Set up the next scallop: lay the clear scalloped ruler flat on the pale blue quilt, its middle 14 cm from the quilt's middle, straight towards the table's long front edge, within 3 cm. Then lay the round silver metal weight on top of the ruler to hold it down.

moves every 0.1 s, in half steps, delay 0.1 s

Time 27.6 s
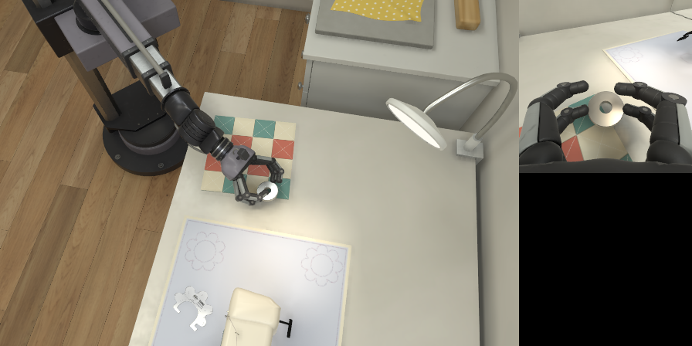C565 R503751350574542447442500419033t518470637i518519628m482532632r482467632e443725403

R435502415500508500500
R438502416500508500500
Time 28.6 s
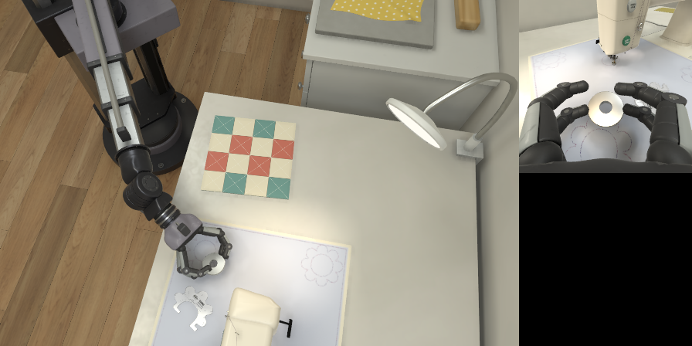C565 R469751301567542439432500426033t518470637i518519628m482532632r482467632e419725360

R474508441503504503500
R481512447504502505500
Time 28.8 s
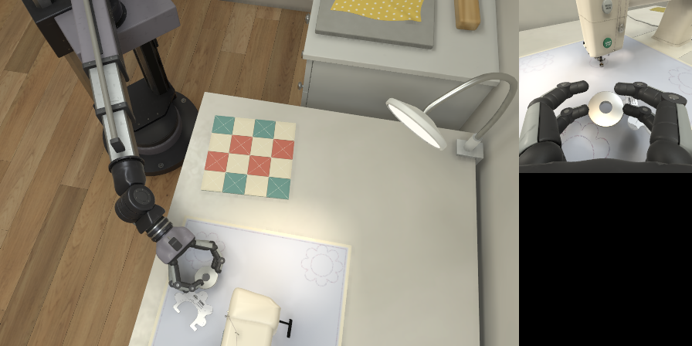C565 R466752294566543438431500427033t518470637i518519628m482532632r482467632e418725354

R486516456505502507500
R490518467507502508500
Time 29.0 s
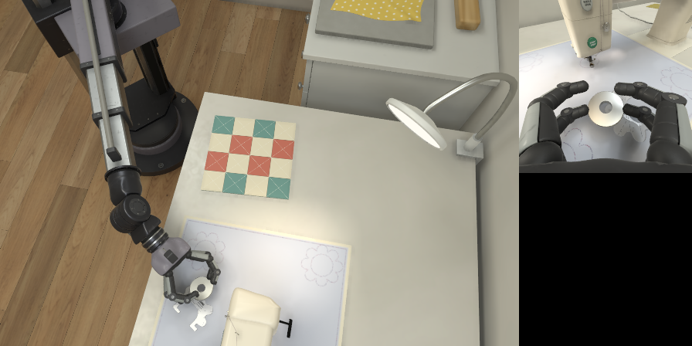C565 R464753288565545438431500428033t518470637i518519628m482532632r482467632e417725349

R494520479507500508500
R498516488506500506500
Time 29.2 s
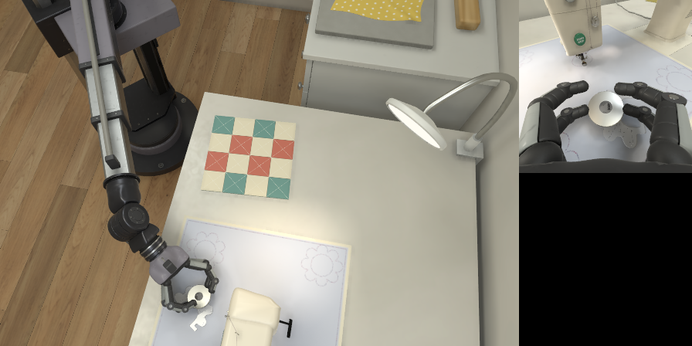C565 R463755285563549439431500428033t518470637i518519628m482532632r482467632e417725345

R499510496504500505500
R500506500
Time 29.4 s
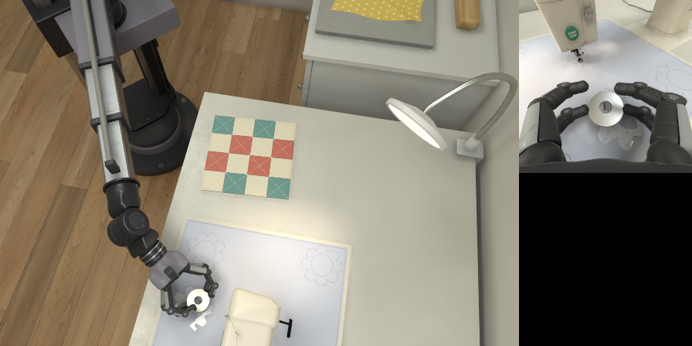C565 R463757284562551440431500428033t518470637i518519628m482532632r482467632e418725345

hold
hold
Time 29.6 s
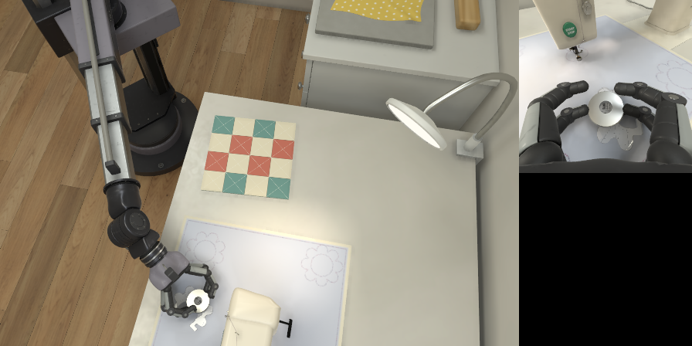C565 R463757284562552441431500428033t518470637i518519628m482532632r482467632e418725344

hold
Rt500499501i500500501
R500502500502500499500t500497501i500506505m500495501r500505501
Rt500493503i500514510m500502506r500498506
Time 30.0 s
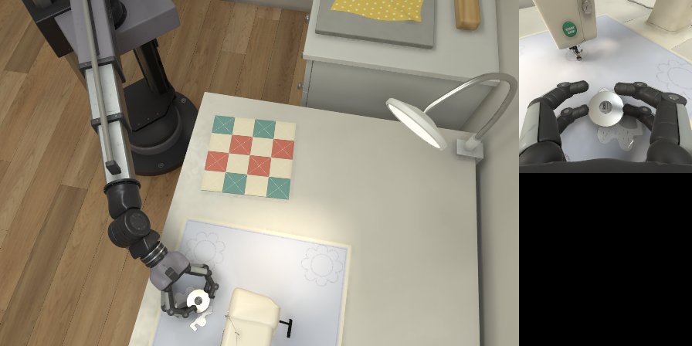C565 R463757284561552441431500428034t518469638i518519628m482533632r482467632e418725344

R498500501t500492502i500518511m500506508r500494508
R497498503498500501500i500514507m500506506r500494506
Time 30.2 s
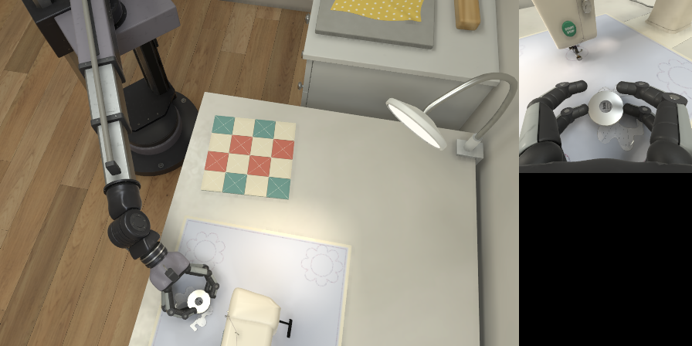C565 R463758284562552441431500428042t518467639i518525633m482533634r482466634e418725344

R496496506497500499500t500498500
R496494506t500498501
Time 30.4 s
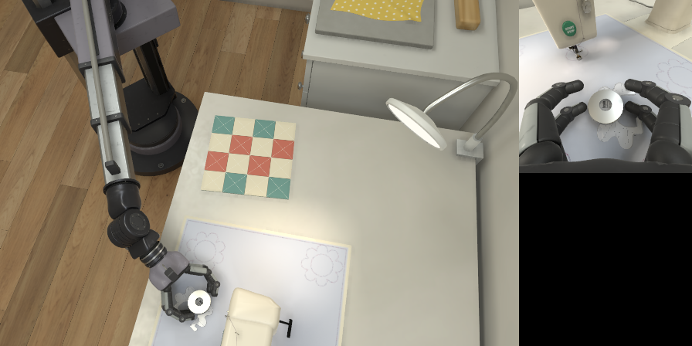C565 R462757284561552441431500428058t518462640i518536640m482538639r482462639e418725344

R495496504497500499500t500501500
R497496503t500501499r500501500
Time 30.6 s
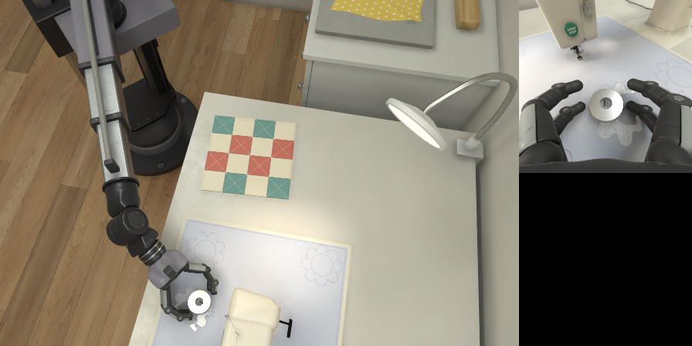C565 R462757285562551440431500428061t518461640i518538640m482539640r482460640e417725345

R498498501499500498500t500501499
Rt500499500
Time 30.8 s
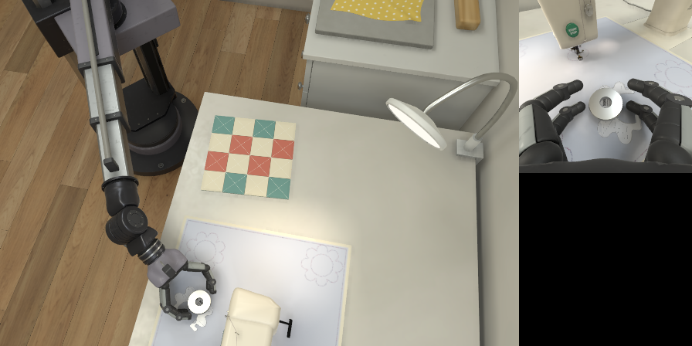C565 R461756285562550440431500428060t518462640i518538640m482539640r482460640e417725346

hold
R501498502
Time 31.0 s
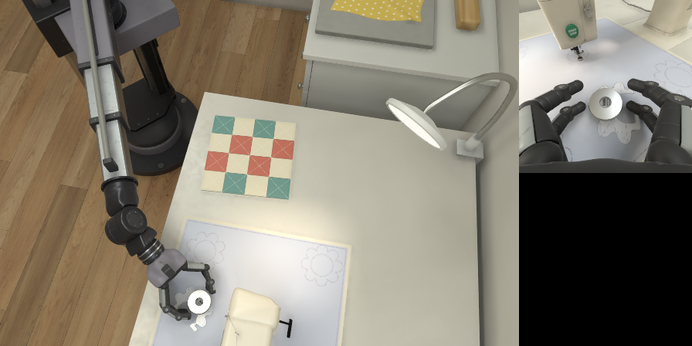C565 R461756285562550440431500428061t518462640i518539640m482539640r482461640e416725346

R501492502497500497500
R497482503493500492500
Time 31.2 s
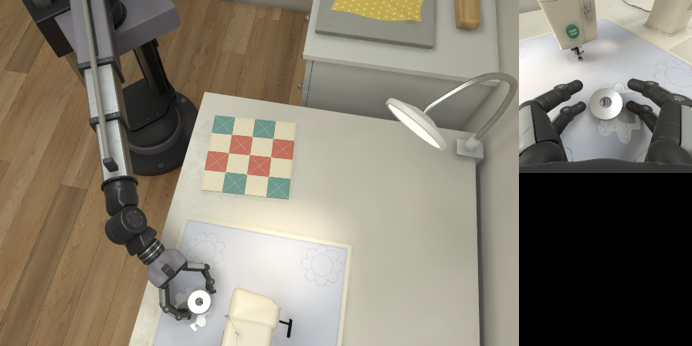C565 R461756285563550440431500428061t518461640i518539640m482539640r482461640e416725346

R490470508489500487500
R483458517484500485500
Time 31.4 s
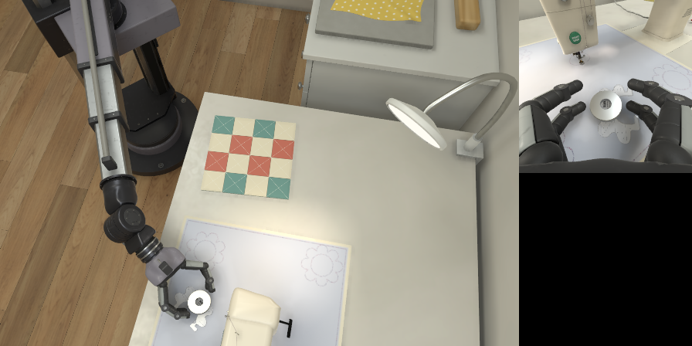C565 R461753286564546438431500428061t518461640i518539640m482539640r482461640e415725347

R465450534481500482500
R446452551482500481500
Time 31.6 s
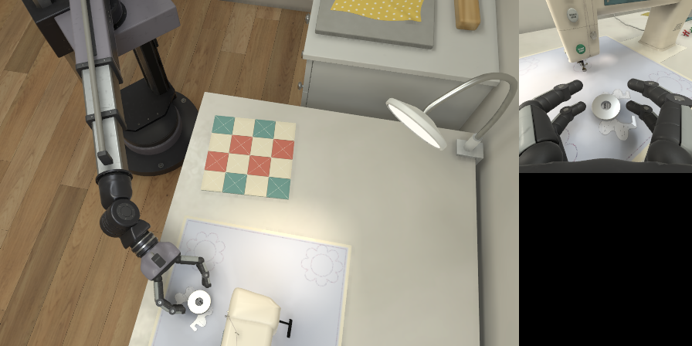C565 R459748288567537436431500428061t518461640i518539640m482539640r482461640e412725350

R434466564489500487500
R430486570
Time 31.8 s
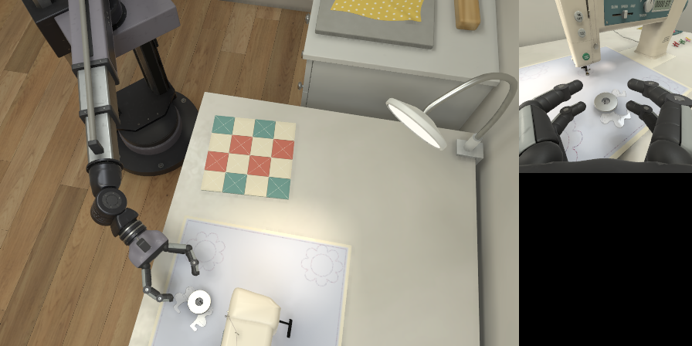C565 R450743296569528433431500428061t518461640i518539640m482539640r482461640e402725362

R432496565497500499500
R441498555
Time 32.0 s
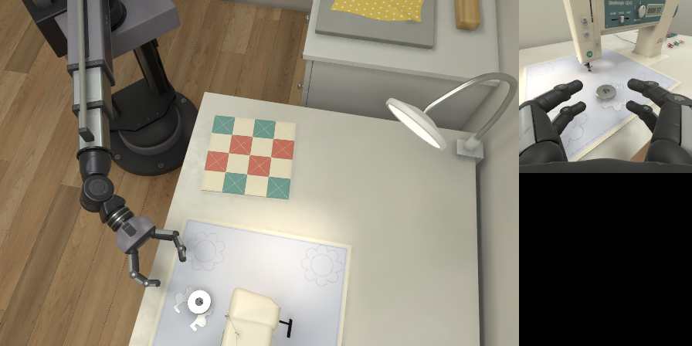C565 R442742304569527433431500428061t518461640i518539640m482539640r482461640e395725369

R457500541
R474500527
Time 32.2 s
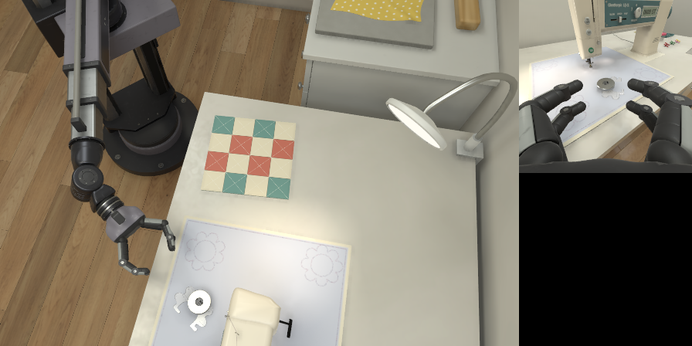C565 R438742308569527433431500428061t518461640i518539640m482539640r482461640e393725372

R487502511
R497502503
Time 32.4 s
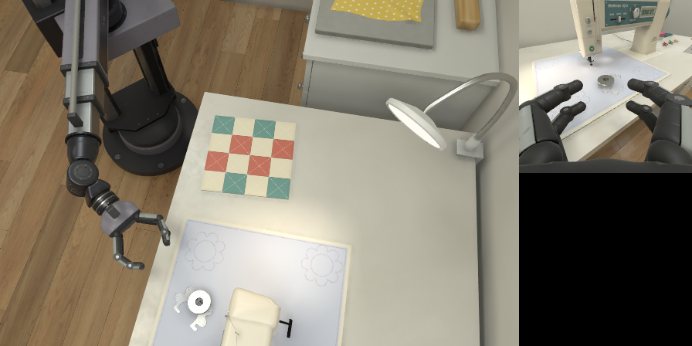C565 R436742310569527433431500428061t518461640i518539640m482539640r482461640e390725376

hold
hold
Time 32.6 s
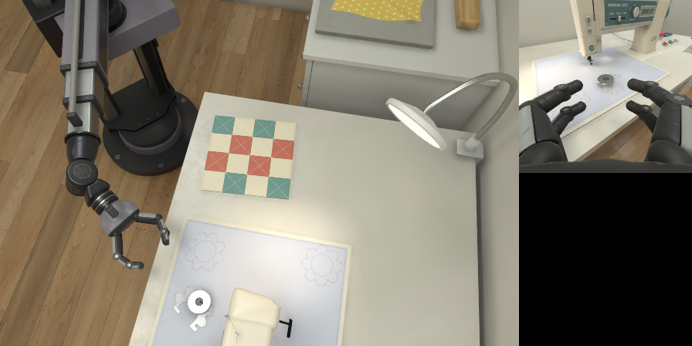C565 R435742310569527433431500428061t518461640i518539640m482539640r482461640e389725376

hold
hold
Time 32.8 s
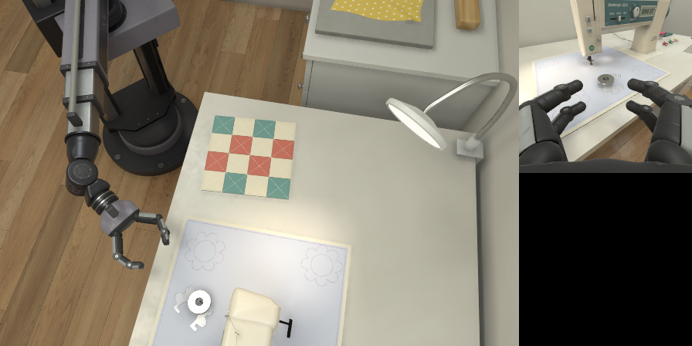C565 R436742310569527433431500428061t518461640i518539640m482539640r482461640e389725376

hold
hold
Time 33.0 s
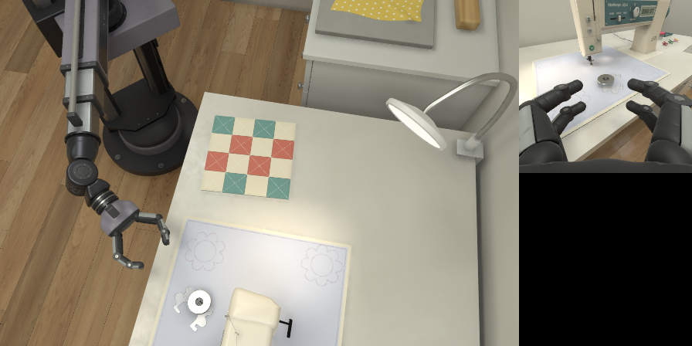C565 R436742310569527433431500428061t518461640i518539640m482539640r482461640e390725376

hold
hold
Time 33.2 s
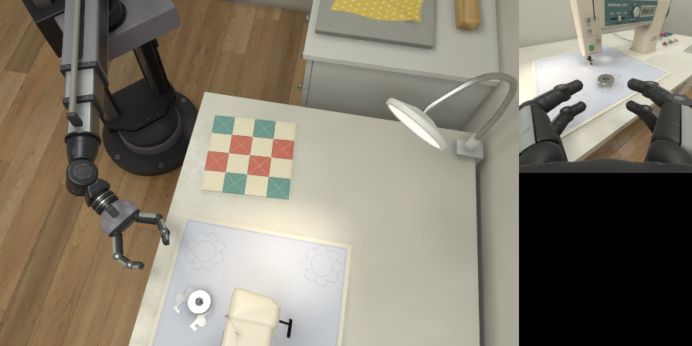C565 R436742310569527433431500428061t518461640i518539640m482539640r482461640e390725376

done
